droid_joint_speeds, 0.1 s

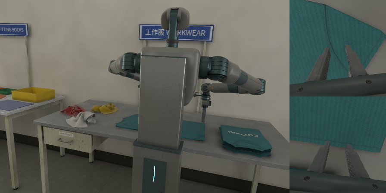R joints 70 43 -91 111 -109 82 -20, 530 -205 876, -1 0 -100, 100 1 -1, 40. L joints 81 42 -103 86 85 -71 -45, 653 301 875, -1 -1 -100, 100 1 -1, 39. Torso joints 796. Base. Camera -1032 -194 1375, 93 29 -22, 30 -95 5

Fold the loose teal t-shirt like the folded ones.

[0.04, -0.21, 0.03, -0.62, 0.10, -0.08, -0.41, 0.69, -0.05, -0.39, 0.06, -0.88, 0.21, -0.01, -0.52, 0.70, 0.005, 0.000, 0.000, 0.00]
